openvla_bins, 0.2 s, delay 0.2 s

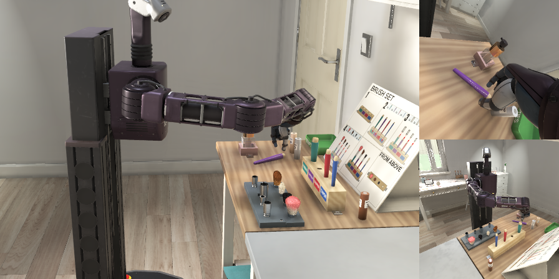R 235 21 1738, 4 94 35, -50 -28 82, 17, tips 13 19 104, 13 60 105, 6 37 62, -8 34 55, -18 33 50. Base. Camera 637, 1 -95 -32

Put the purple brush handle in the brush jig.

128 128 130 127 127 131 55 128 128 128 128 128 128 128 128 128 128 128 128 128 128 128 128 128 128
